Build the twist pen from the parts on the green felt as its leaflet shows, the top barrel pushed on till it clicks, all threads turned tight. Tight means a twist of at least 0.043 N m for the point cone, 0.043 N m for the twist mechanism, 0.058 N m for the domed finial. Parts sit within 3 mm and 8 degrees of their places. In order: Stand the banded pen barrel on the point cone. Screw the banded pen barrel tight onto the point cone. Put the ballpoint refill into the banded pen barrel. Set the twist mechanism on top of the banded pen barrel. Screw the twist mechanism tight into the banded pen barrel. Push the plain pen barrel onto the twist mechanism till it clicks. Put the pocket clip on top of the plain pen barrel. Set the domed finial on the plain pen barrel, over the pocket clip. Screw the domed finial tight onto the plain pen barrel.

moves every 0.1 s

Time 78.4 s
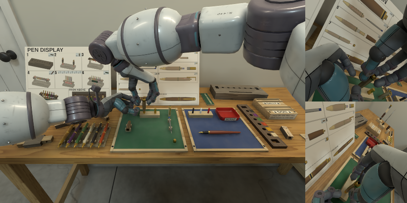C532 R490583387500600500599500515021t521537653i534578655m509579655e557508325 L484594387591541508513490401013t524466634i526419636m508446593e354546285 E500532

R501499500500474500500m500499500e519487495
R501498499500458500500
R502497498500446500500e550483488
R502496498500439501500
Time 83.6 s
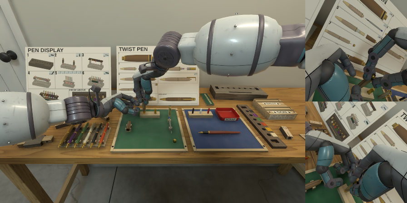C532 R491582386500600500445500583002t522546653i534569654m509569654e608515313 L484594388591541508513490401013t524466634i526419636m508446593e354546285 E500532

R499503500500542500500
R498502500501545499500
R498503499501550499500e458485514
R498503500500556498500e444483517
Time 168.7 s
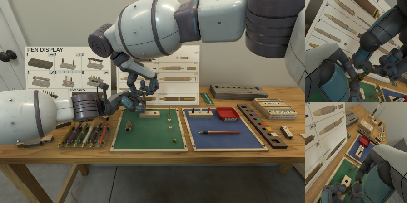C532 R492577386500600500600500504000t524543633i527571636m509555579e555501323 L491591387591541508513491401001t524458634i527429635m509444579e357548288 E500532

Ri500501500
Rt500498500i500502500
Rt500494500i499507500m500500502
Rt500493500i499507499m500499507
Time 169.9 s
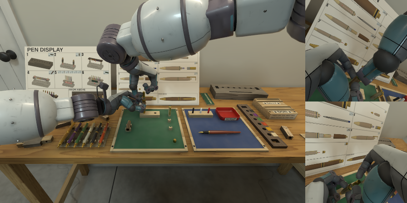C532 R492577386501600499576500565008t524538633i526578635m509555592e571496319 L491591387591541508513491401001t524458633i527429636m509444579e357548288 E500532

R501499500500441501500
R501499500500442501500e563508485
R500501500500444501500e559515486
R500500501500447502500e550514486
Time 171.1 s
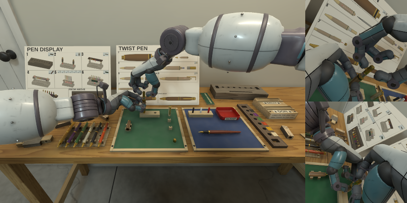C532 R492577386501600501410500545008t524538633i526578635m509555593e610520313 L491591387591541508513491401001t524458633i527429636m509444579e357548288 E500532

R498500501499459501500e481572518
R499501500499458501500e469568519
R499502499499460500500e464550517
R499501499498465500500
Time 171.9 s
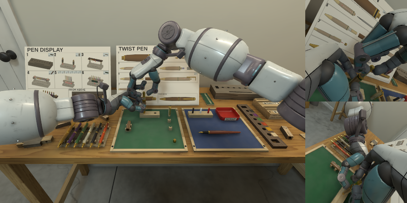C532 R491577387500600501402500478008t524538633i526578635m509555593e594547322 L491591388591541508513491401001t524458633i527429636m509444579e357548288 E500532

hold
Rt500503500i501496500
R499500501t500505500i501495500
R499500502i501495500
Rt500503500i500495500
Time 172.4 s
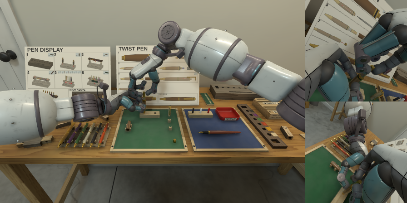C532 R491577387500600500402500478003t524541633i527574636m509555593e594547322 L491591387591541508513491401001t524458633i527429636m509444579e357548288 E500532

R500500500t500503500i500495500
Rt500503500i500495500
Rt500500499i500498499
Rt500504497i501495497m500500497
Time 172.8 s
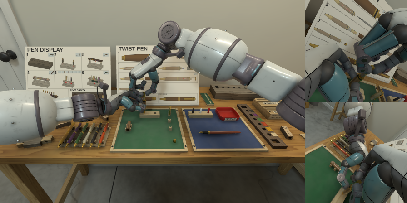C532 R491577387500600500402500478000t524543634i527570636m509555593e594547322 L491591388591541508513491401001t524458633i527429636m509444579e357548288 E500532

R500500500500508500500t501508496i502492495m500499496
R500500500500521500500t501509496m500499496
R501500500500533500500t501510496i502491495m500500496e532486487
R502499499500540500500m500500496
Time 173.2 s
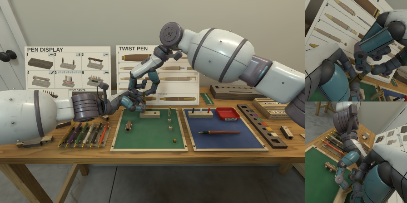C532 R491577387500600500400500502000t524544633i528570635m509554588e600546320 L491591387591541508513491401001t525458633i527429636m509444579e357548288 E500532

R502499499501543500500m500500496e532476485
R501500499501543500500i501490495m500500496
R501499499501541500500e516475491
R501499499501540500500m500500496e508470494
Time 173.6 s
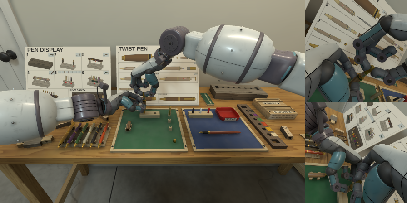C532 R492577387501600499418501557000t523544633i527570636m509554583e609536316 L491591387591541508513491401001t524458633i527429636m509444579e357548288 E500532

R501500499501540500500
R501499499501541500500e493475501
R500500499501543500500m500501498
R500499499501546499500
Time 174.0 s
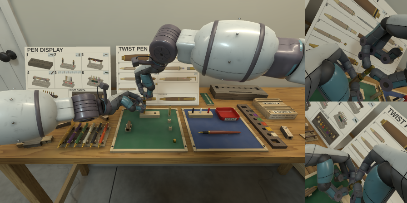C532 R492578387499600499461500592000t523544633i527570636m509554580e608527316 L491591387591541508513491401001t525458633i527429636m509444579e357548288 E500532

R499500498500549499500e465483514
R499499498500553499500
R499499498500557498500e447484518
R498499498500559498500e441488518
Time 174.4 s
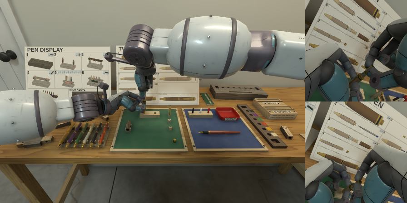C532 R492578386498600499521501598000t523544633i527570636m509555579e593522321 L491591387591541508513491401001t524458633i527429636m509444579e357548288 E500532

R497500498500559498500e435474513 Le500498500
R497500497500559497500e431457506
R498499497500559497500e429445498
R498499498500552498500e437458496
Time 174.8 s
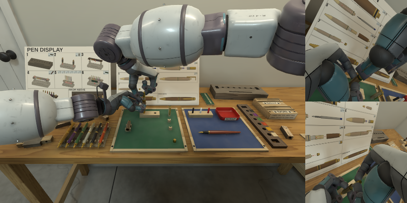C532 R492578386499600500590501544000t523544633i527570636m509555579e568508324 L491591387591541508513491401001t524458633i527429636m509444579e357548288 E500532

R498498500500543499500e452478497
R499499500499527499500
Re487497499
hold
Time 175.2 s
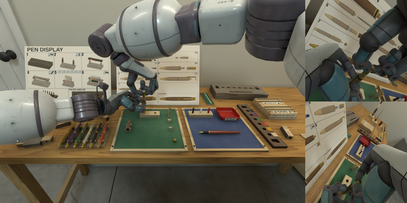C532 R491577386500600500600500504000t523544633i527570636m509555579e556503323 L491591387591540508513491401001t524458633i527429636m509444579e357548288 E500532

hold
hold
hold
R500499500t502505498i501494497
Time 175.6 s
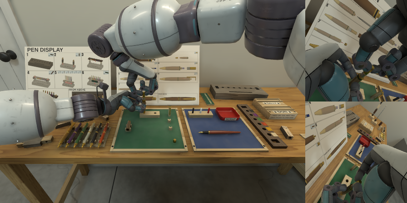C532 R491578386500600500600500504000t523545633i527570636m509555579e555502323 L491591387591540508513491401001t524458633i527429636m509444579e357548288 E500532

Rt500501500i500499500
Rt500499500i500501500
hold
Rt500499499i500501499
Rt500499499
Rt500496500i500504500
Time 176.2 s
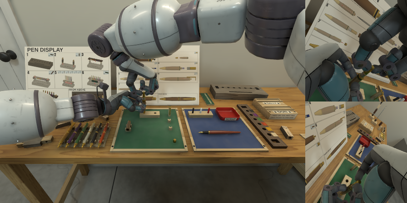C532 R491577386500600500600500504001t523542633i527572636m509555579e555502323 L491591387591541508513491401001t524458633i527429636m509444579e357548288 E500532

Rt500493500i499509499m500499506
Rt500495500i499507499m500500507
Rt500499501i499503500m500501509
R500500500500495500500m500500507
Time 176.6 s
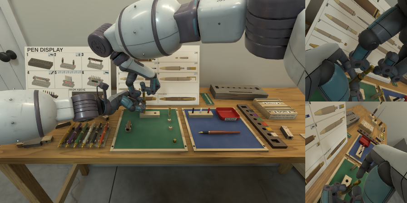C532 R491577386500600500600500504010t523537633i526579635m509555586e555502323 L491591387591541508513491401001t524458633i527429636m509444579e357548288 E500532

R500500500500483500500t501501500m500499506
R501500500500468500500i500499500
R501499500500454500500e537484491
R502499500500446501500m499500501
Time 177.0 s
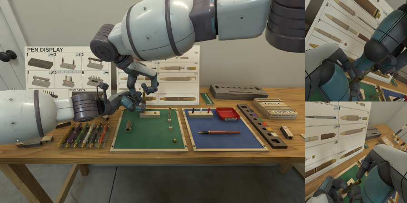C532 R492577386501600499586500550008t524538633i526578635m509554592e563499321 L491591387591540508513491401001t524458633i527429636m509444579e357548288 E500532

R502499500500442501500e555489487
R502501500500441501500
R501500500500441501500e562504485
R501500500500443502500 Lt504482492
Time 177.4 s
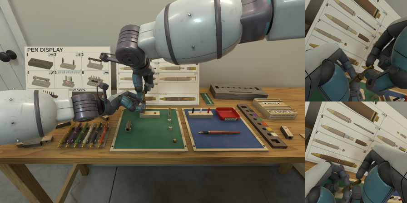C532 R492578386501600499533500594008t524538633i526578635m508554592e585497317 L491591388591541508513491401001t524458633i527429636m509444579e357548288 E500532

R500499501500446502500e554516486
R500500501500449502500e544514487
R500500501500455502500e534512489
R500500501500460502500
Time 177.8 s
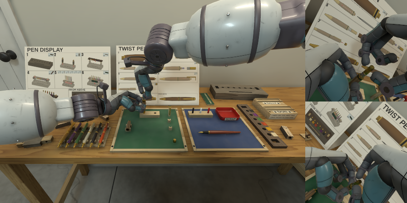C532 R492577386501600500464500593008t524538633i526578635m508554593e602502312 L491591387591541508513491401001t524458633i527429636m509444579e357548288 E500532

R500501501499463502500
R500501501499463501500
R499500502499464501500e510538506
R498500501499464501500e506553510 Le500498500
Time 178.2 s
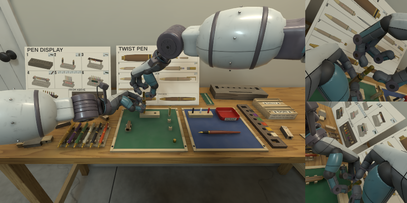C532 R491577387501600501419500559008t524538633i526578635m508554593e609513312 L491591387591541508513491401001t524458633i527429636m509444579e357548288 E500532

R499501501499463501500e498566514
R500502501498461501500e488574516
R499501501498458501500e473571518
R499501500498459501500e465557517
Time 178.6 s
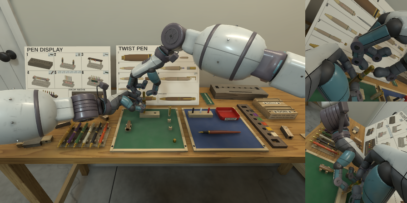C532 R491577387500600501400500508008t524538633i526578635m508554593e604539318 L491591387591541508513491401001t524458633i527429636m509444579e356548288 E500532

R498501499499462500500
R499501499499474499500
R499500499499487499500
hold
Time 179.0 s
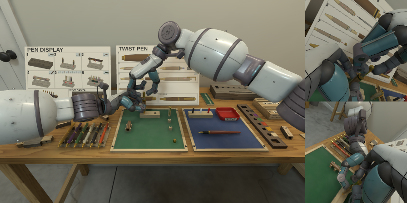C532 R491577387500600500403500477008t524538633i526578635m508554593e594548322 L491591387591541508513491401001t524458633i527429636m509444579e357547288 E500532

hold
hold
R499500501t500502500i500497500
R500500501t500504500i501495500
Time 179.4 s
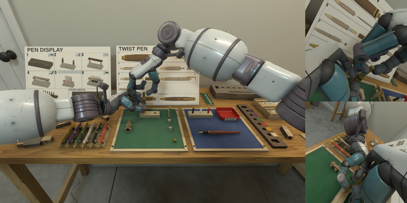C532 R491577387500600500403500478006t524539633i526577636m508554593e594547323 L491591387591541508513491401001t524458633i527429636m509444579e357548288 E500532

R500500501t500504500i501495500
Rt500504500i501495500
Ri500495500
Rt500503500i500495500
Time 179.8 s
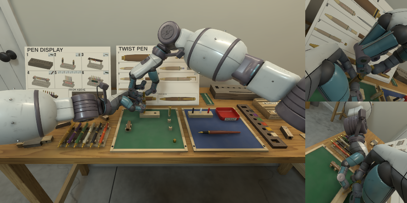C532 R491577387500600500403500478000t524543633i527570636m508554593e594547323 L491591387591541508513491401001t524458633i527429636m509444579e357548288 E500532

R500500500t500499500i500499500
R500500500500502500500t501502498i501497497m500500499
R500500500500514500500t501506496i502494495m501500496
R501500500500527500500t501509496i502492495e526495490
R502499500501537500500m500500496e533485487
